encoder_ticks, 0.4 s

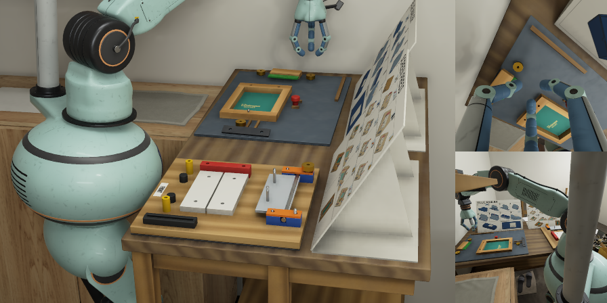R joints -13 55 48 -2 70 142, 659 150 112, 2 0 -100, -63 -78 -1, 35, tips 0 -26 147, 22 12 147, -22 13 147. Torso joints 304. Base. Camera -561 -1524 766, 44 79 -42, 86 -50 -3
1902,2679,2593,2029,2840,3669,35,0,-26,147,22,12,147,-22,13,147,304,0,0,2048

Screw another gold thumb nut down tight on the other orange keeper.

1879,2808,2409,2029,2885,3671,35,0,-25,147,21,12,147,-22,13,147,304,0,0,2048
